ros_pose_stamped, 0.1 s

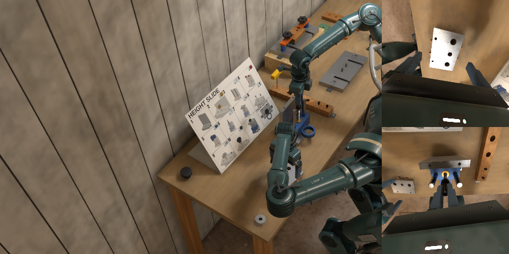R 433 -3 206, 0 0 -100, 18 -98 0, 11. L 354 230 82, 0 0 -100, 99 -15 0, 108. Base. Camera -235 1193 1531, 52 -46 -72, -77 -62 -15
right_pose: {position: {x: 0.4332, y: -0.0032, z: 0.2063}, orientation: {x: -0.996, y: -0.091, z: 0.001, w: 0.000}}
right_gripper: {position: 0.0113}
left_pose: {position: {x: 0.3541, y: 0.2303, z: 0.0820}, orientation: {x: 0.760, y: 0.650, z: -0.001, w: 0.000}}
left_gripper: {position: 0.1084}
base: {forward: 0.0000, left: 0.0000, turn_left: 0.000}

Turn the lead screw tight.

right_pose: {position: {x: 0.4335, y: -0.0033, z: 0.2056}, orientation: {x: -0.986, y: 0.165, z: 0.004, w: -0.003}}
right_gripper: {position: 0.0000}
left_pose: {position: {x: 0.3543, y: 0.2303, z: 0.0818}, orientation: {x: 0.760, y: 0.650, z: -0.001, w: 0.000}}
base: {forward: -0.0002, left: 0.0000, turn_left: 0.000}
